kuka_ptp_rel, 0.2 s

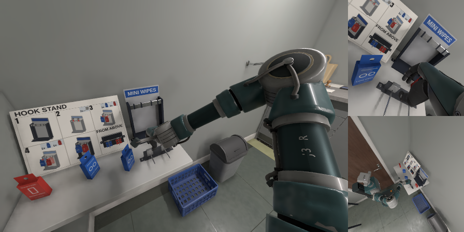R joints -46 143 34 120 -137 42 -73, 576 -119 94, 23 6 -97, 97 4 24, 29, tips 15 25 124, 24 69 125, 6 69 125, -10 41 66, -21 39 60. Torso joints 581. Base. Head -24 30. Camera 136 -39 507, 79 -35 -50, -41 -91 0

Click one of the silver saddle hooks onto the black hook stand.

PTP_REL {A1 -0.91, A2 0.37, A3 1.39, A4 -0.32, A5 0.02, A6 1.26, A7 -1.58}
GRIP(28.8)
